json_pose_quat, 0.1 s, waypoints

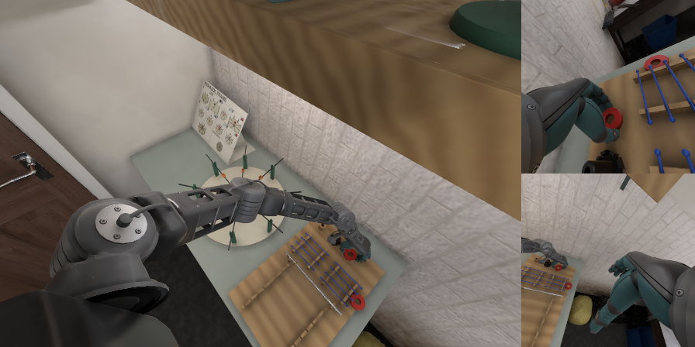R 361 -49 1301, 0 0 -100, 100 0 0, 96, tips 15 -12 123, 21 106 124, 4 106 125, -13 107 122. L 622 178 804, -1 0 -100, -62 79 0, 44, tips 15 -16 124, 23 -75 126, 6 -75 125, -10 -41 57. Base. Camera 190 70 1640, 25 58 -78, 92 -40 0
{"right": {"position": [0.361, -0.049, 1.301], "rotation": [0.000, -0.707, -0.707, 0.000], "gripper": 0.096, "thumb": [0.015, -0.012, 0.123], "index": [0.021, 0.106, 0.124], "middle": [0.004, 0.106, 0.125], "ring": [-0.013, 0.107, 0.122]}, "left": {"position": [0.622, 0.178, 0.804], "rotation": [0.003, 0.327, -0.945, 0.001], "gripper": 0.044, "thumb": [0.015, -0.016, 0.124], "index": [0.023, -0.075, 0.126], "middle": [0.006, -0.075, 0.125], "ring": [-0.010, -0.041, 0.057]}, "base": [0.000, 0.000, 0.000]}

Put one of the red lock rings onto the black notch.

{"right": {"position": [0.361, -0.049, 1.300]}, "left": {"position": [0.622, 0.179, 0.802], "rotation": [-0.003, 0.327, -0.945, -0.001], "gripper": 0.029, "thumb": [0.016, -0.025, 0.123], "index": [0.023, -0.071, 0.125], "middle": [0.006, -0.072, 0.124], "ring": [-0.010, -0.042, 0.057]}, "base": [-0.001, 0.000, -0.001]}
